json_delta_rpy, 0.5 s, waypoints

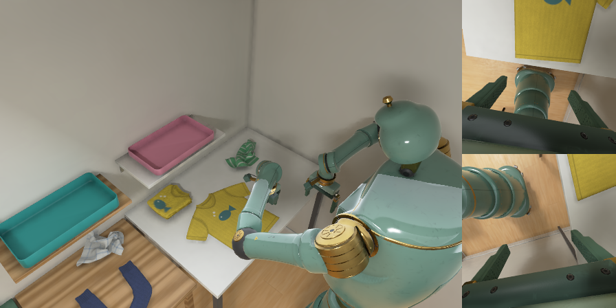R 293 -145 1024, -1 0 -100, 100 0 -1, 110. L 418 43 1017, 0 0 -100, 1 -100 0, 110. Base. Camera -123 753 2106, 53 -52 -67, -69 -73 1

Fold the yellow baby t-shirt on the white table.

{"right": {"position": {"x": -0.5, "y": 0.4, "z": 0.6}}, "left": {"position": {"x": -0.3, "y": 0.2, "z": 0.1}, "rotation": {"roll": 0.0, "pitch": -0.1, "yaw": 0.0}}, "base": {"forward": 63.6, "left": 2.8, "turn_left": 2.3}}
